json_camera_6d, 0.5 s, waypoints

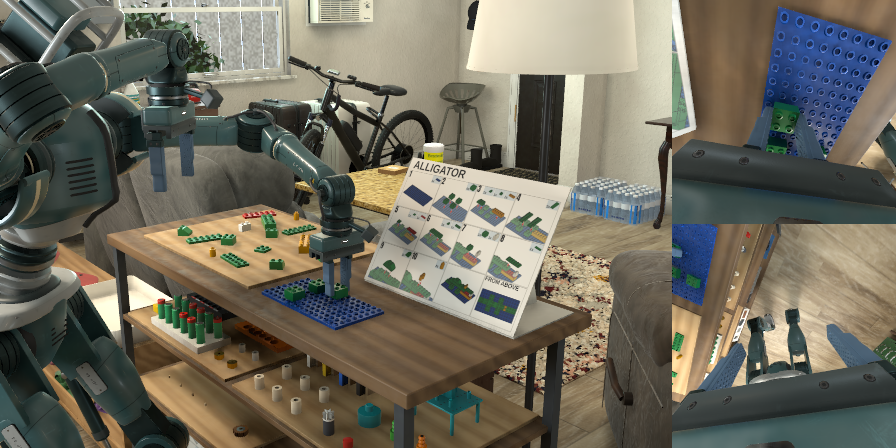R -271 -80 1268, 1 96 27, -18 27 -95, 110. L 3 133 1582, 1 96 27, -78 18 -60, 30. Base. Camera 590, -1 -96 -27
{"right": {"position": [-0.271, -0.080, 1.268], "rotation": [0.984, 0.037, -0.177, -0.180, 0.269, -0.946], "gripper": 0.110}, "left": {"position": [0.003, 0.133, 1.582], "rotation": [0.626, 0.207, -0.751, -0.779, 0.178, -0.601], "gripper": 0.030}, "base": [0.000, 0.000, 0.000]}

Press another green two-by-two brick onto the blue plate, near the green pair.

{"right": {"position": [-0.271, -0.080, 1.268], "rotation": [0.984, 0.037, -0.177, -0.180, 0.269, -0.946], "gripper": 0.110}, "left": {"position": [0.003, 0.140, 1.584], "rotation": [0.626, 0.206, -0.752, -0.780, 0.179, -0.600], "gripper": 0.000}, "base": [0.000, 0.000, 0.000]}
